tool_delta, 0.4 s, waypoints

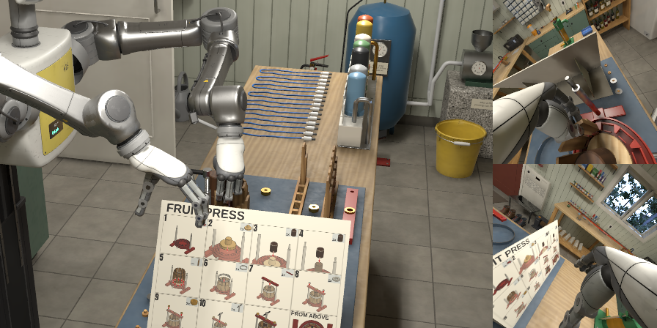R -128 748 1280, 0 100 0, 98 0 -18, 104, tips 9 -10 133, 25 112 135, 7 113 135, -11 113 131. L -37 903 1626, -7 98 18, -16 -19 97, 4, tips 16 -37 136, 25 -56 132, 7 -57 130, -11 -44 71. Base. Camera 1110, 1 45 89, 100 -2 0

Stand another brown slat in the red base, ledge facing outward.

R500500500500500500500 L500498510500500500496t506467487i497513493m499513491r500500499 B500500500
